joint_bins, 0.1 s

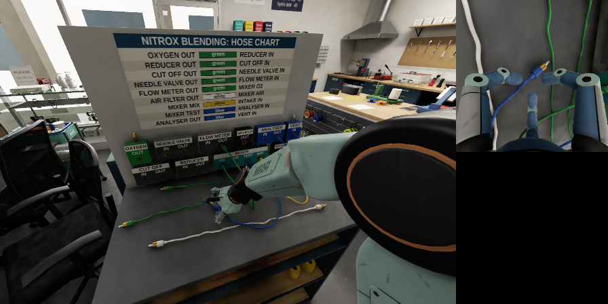R joints -3 6 120 43 17 -3, 494 83 39, 47 24 -85, 77 -57 27, 36, tips 0 -26 132, 22 13 133, -22 13 133. Torso joints 149. Base. Head -17 32. Camera 69 183 562, 81 -25 -53, -30 -95 0

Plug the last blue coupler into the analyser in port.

127 132 126 128 125 130 64 128 128 128 128 128 128 128 128 128 128 128 128 128 128 128
